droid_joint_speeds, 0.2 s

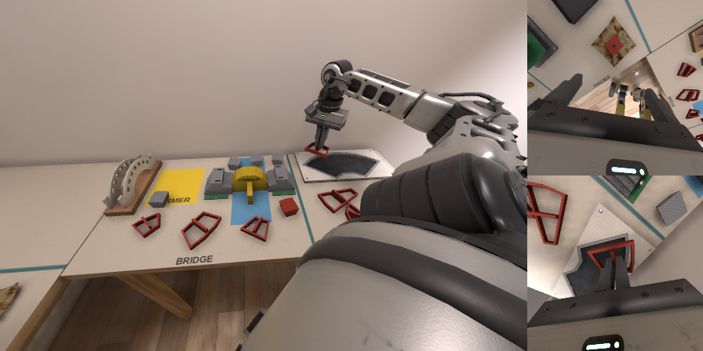R joints 124 99 -116 92 -94 98 -102, 315 -564 106, 0 0 -100, 99 12 0, 5. L joints 120 45 -107 83 110 -98 36, 486 267 243, 0 0 -100, 0 -100 0, 110. Torso joints 304. Base. Head -46 42. Camera 97 -61 424, 51 -54 -67, -73 -69 0

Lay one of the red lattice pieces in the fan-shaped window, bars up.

[0.09, 0.18, -0.36, -0.07, -0.14, -0.27, -0.24, 1.00, 0.00, 0.01, 0.00, 0.01, 0.00, 0.01, 0.00, 0.00, 0.004, 0.000, 0.000, 0.00, 0.00, 0.00]
